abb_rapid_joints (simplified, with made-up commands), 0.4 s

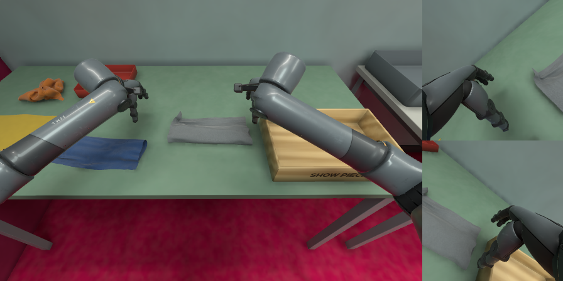R joints 45 48 -43 114 31 -84 61, 624 -134 136, 8 0 -100, 100 -3 8, 90, tips 17 -6 123, 28 100 125, 6 100 125, -17 100 121. L joints 37 55 -35 101 40 -66 42, 675 256 96, 9 -2 -100, -100 3 -9, 96, tips 17 10 123, 29 -104 124, 6 -104 125, -18 -103 121. Torso joints 584. Base. Head 0 49. Camera 129 0 537, 66 0 -75, 0 -100 0
T_ROB_R: MoveAbsJ [44.5,47.9,-42.7,113.6,31.3,-84.0,60.5], v10, fine, tool0;
T_ROB_R: g_MoveTo 90.0;
T_ROB_R: Set_thumb [16.9,-6.4,123.4];
T_ROB_R: Set_index [28.5,100.1,124.6];
T_ROB_R: Set_middle [5.6,100.1,124.8];
T_ROB_R: Set_ring [-17.3,99.8,121.3];
T_ROB_L: MoveAbsJ [37.0,55.3,-34.8,101.5,39.9,-65.5,42.3], v10, fine, tool0;
T_ROB_L: g_MoveTo 96.0;
T_ROB_L: Set_thumb [16.8,10.1,122.8];
T_ROB_L: Set_index [28.8,-103.7,124.2];
T_ROB_L: Set_middle [5.6,-104.3,125.1];
T_ROB_L: Set_ring [-17.7,-103.5,121.2];
Set_torso [584.4];
Set_base [0.0,0.0,0.0];
Set_head [0.1,48.7];

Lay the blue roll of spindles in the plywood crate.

T_ROB_R: MoveAbsJ [48.3,39.5,-48.8,109.6,27.5,-87.1,64.9], v200, fine, tool0;
T_ROB_R: g_MoveTo 89.6;
T_ROB_R: Set_thumb [17.1,-6.3,123.5];
T_ROB_R: Set_index [28.7,100.0,124.6];
T_ROB_R: Set_middle [5.6,100.0,124.8];
T_ROB_R: Set_ring [-17.2,100.0,121.3];
T_ROB_L: MoveAbsJ [26.7,66.6,-27.7,110.0,47.9,-63.2,39.2], v200, fine, tool0;
T_ROB_L: Set_thumb [17.0,9.4,123.3];
T_ROB_L: Set_index [29.2,-103.8,124.2];
T_ROB_L: Set_middle [5.6,-104.5,125.1];
T_ROB_L: Set_ring [-18.1,-103.6,121.2];
Set_head [0.2,48.6];
